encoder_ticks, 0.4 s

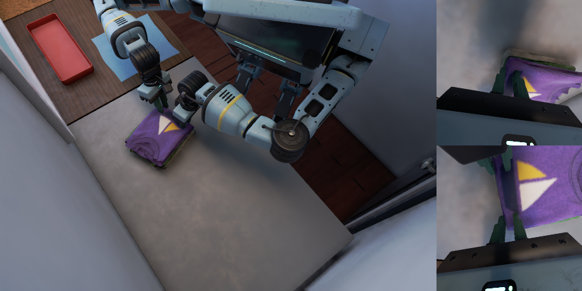R joints 97 74 -72 140 -99 76 -21, 370 -249 841, 12 24 -96, 99 -9 11, 17. L joints 116 -6 -92 96 79 -82 6, 383 -149 840, 8 -15 -98, 99 -10 10, 17. Torso joints 347. Base. Camera 833 185 1827, -39 -18 -90, -47 88 2
3149,2888,1229,3640,919,2914,1815,17,3373,1982,1007,3142,2943,1116,2121,17,347,0,0,2048

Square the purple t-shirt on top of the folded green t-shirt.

3157,2881,1219,3626,926,2916,1808,12,3369,1983,1007,3130,2949,1117,2108,12,348,0,0,2048
